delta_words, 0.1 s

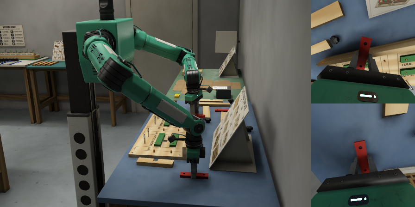R 132 667 1228, 1 100 0, 18 0 98, 28. L 193 581 1749, 7 99 11, -60 13 -79, 29. Base. Camera 681, -1 29 96, 100 3 0

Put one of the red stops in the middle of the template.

R right 0 close 13 L left 62 down 1 near 21 tipaway 1 ccw 12 close 14 B500500500
